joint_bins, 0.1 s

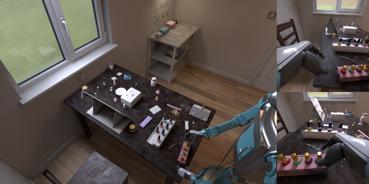R joints 14 13 -49 100 -16 -53 96, 453 10 823, 24 60 -76, 92 -38 -1, 22, tips 15 21 124, 15 73 126, 6 44 74. L joints 6 65 -32 114 36 -23 78, 440 255 892, 16 -66 -74, -97 -24 0, 21, tips 15 -21 124, 15 -73 126, 7 -43 74. Torso joints 355. Base. Camera 522 787 2058, 31 -64 -71, -90 -44 0

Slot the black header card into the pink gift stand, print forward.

130 131 128 139 132 118 125 58 128 128 128 128 128 128 128 128 128 128 128 128 128 128 128 128 58 128 128 128 128 128 128 128 128 128 128 128 128 128
